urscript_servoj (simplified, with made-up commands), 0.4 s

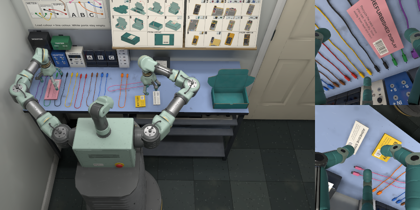R joints 91 40 -77 109 144 -135 29, 466 -200 946, 0 -7 -100, -2 100 -7, 52, tips 0 -34 147, 29 17 147, -29 17 147. L joints 99 52 -98 70 -120 110 71, 565 435 909, 0 0 -100, 1 100 0, 131, tips 0 73 147, 63 -37 146, -64 -37 147. Torso joints 284. Base. Camera -679 -273 2421, 57 1 -82, 1 -100 -1
right: servoj([1.5886, 0.6943, -1.3436, 1.9005, 2.5128, -2.3581, 0.4994])
right: rq_move(162)
right: set_thumb([0.000, -0.034, 0.147])
right: set_index([0.029, 0.017, 0.147])
right: set_middle([-0.029, 0.017, 0.147])
left: servoj([1.7234, 0.9125, -1.7123, 1.2164, -2.1003, 1.9229, 1.2369])
left: rq_move(20)
left: set_thumb([0.000, 0.073, 0.147])
left: set_index([0.063, -0.037, 0.146])
left: set_middle([-0.064, -0.037, 0.147])
set_torso([0.284])
set_base([0.000, 0.000, 0.0000])

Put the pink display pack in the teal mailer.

right: servoj([1.5885, 0.6939, -1.3435, 1.8995, 2.5127, -2.3583, 0.4989])
right: set_middle([-0.030, 0.018, 0.147])
left: servoj([1.6176, 0.9031, -1.6850, 1.1594, -2.0865, 1.8221, 1.2607])
left: set_index([0.063, -0.036, 0.147])
left: set_middle([-0.063, -0.036, 0.147])
